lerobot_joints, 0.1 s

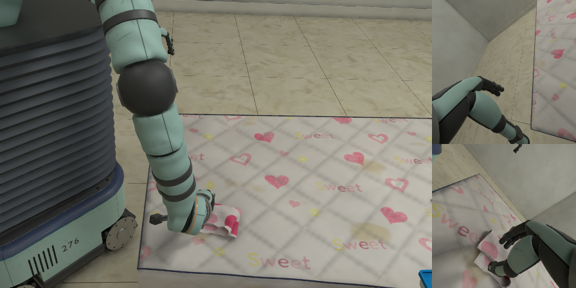R joints 0 47 -36 56 12 50 -6, 237 -430 51, 26 5 -96, 86 43 26, 37, tips 13 15 104, 18 64 106, 3 64 106. L joints 38 8 -47 105 10 -103 89, 466 -20 251, 0 0 -100, -100 0 0, 81, tips 13 10 103, 18 -89 104, 3 -89 105. Torso joints 16. Camera -312 -911 812, 62 51 -60, 67 -74 5
{"right_j1.pos": -0.5, "right_j2.pos": 46.5, "right_j3.pos": -35.6, "right_j4.pos": 56.3, "right_j5.pos": 11.5, "right_j6.pos": 49.6, "right_j7.pos": -5.9, "right_grip.pos": 45, "right_thumb_x.pos": 12.7, "right_thumb_y.pos": 14.8, "right_thumb_z.pos": 104.4, "right_index_x.pos": 17.6, "right_index_y.pos": 63.9, "right_index_z.pos": 105.6, "right_middle_x.pos": 3.4, "right_middle_y.pos": 64.2, "right_middle_z.pos": 105.7, "left_j1.pos": 37.6, "left_j2.pos": 7.6, "left_j3.pos": -47.3, "left_j4.pos": 105.3, "left_j5.pos": 9.8, "left_j6.pos": -103.3, "left_j7.pos": 89.0, "left_grip.pos": 100, "left_thumb_x.pos": 12.8, "left_thumb_y.pos": 10.3, "left_thumb_z.pos": 103.3, "left_index_x.pos": 17.8, "left_index_y.pos": -89.0, "left_index_z.pos": 104.3, "left_middle_x.pos": 3.4, "left_middle_y.pos": -89.5, "left_middle_z.pos": 105.3, "t1.pos": 16.0}

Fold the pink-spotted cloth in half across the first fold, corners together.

{"right_j1.pos": 3.0, "right_j2.pos": 51.3, "right_j3.pos": -41.4, "right_j4.pos": 57.7, "right_j5.pos": 7.4, "right_j6.pos": 47.0, "right_j7.pos": -1.7, "right_grip.pos": 46, "right_thumb_x.pos": 12.8, "right_thumb_y.pos": 14.1, "right_thumb_z.pos": 104.4, "right_index_x.pos": 17.6, "right_index_y.pos": 64.0, "right_index_z.pos": 105.5, "right_middle_x.pos": 3.5, "right_middle_y.pos": 64.3, "right_middle_z.pos": 105.7, "left_j1.pos": 37.6, "left_j2.pos": 7.6, "left_j3.pos": -47.3, "left_j4.pos": 105.3, "left_j5.pos": 9.8, "left_j6.pos": -103.3, "left_j7.pos": 88.9, "left_grip.pos": 100, "left_thumb_x.pos": 12.8, "left_thumb_y.pos": 10.3, "left_thumb_z.pos": 103.3, "left_index_x.pos": 17.8, "left_index_y.pos": -89.0, "left_index_z.pos": 104.3, "left_middle_x.pos": 3.4, "left_middle_y.pos": -89.5, "left_middle_z.pos": 105.3, "t1.pos": 15.9}
